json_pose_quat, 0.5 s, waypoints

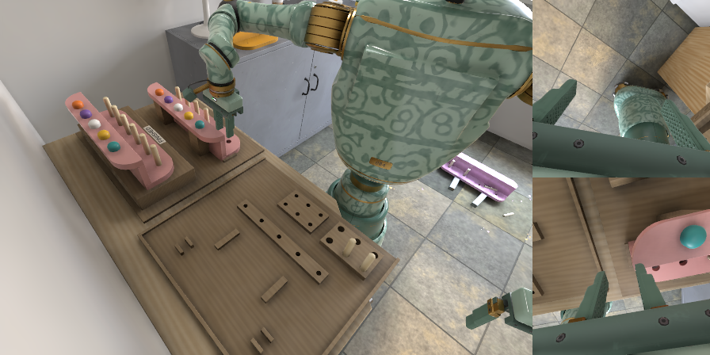R 264 -434 149, 0 -1 -100, -36 -93 1, 36. L 498 278 112, 0 0 -100, 0 -100 0, 110. Base. Camera 797 -83 638, -63 -25 -74, -42 91 5
{"right": {"position": [0.264, -0.434, 0.149], "rotation": [0.006, 0.983, -0.185, 0.000], "gripper": 0.036}, "left": {"position": [0.498, 0.278, 0.112], "rotation": [0.000, -1.000, 0.000, 0.000], "gripper": 0.110}, "base": [0.000, 0.000, 0.000]}

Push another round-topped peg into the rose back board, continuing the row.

{"right": {"position": [0.350, -0.254, 0.149], "rotation": [0.002, 0.983, -0.184, 0.002]}, "left": {"position": [0.498, 0.278, 0.111], "rotation": [0.000, -1.000, 0.000, 0.001]}}
